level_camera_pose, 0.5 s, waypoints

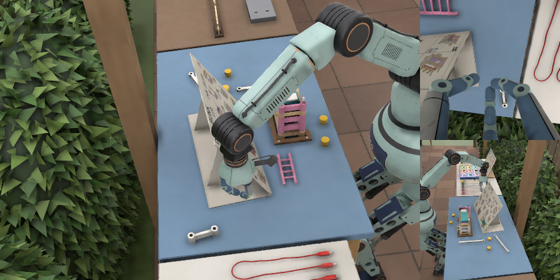R -18 1025 808, 3 99 12, -40 12 -91, 16, tips 0 -29 146, 8 5 147, -8 5 146. Base. Camera 1164, -7 71 70, 100 10 0
R496756452503599512460512409016t500500500i500500500m500500500 B500500500

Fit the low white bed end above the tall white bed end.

R472768441493599511517512402016t500501500i501500499
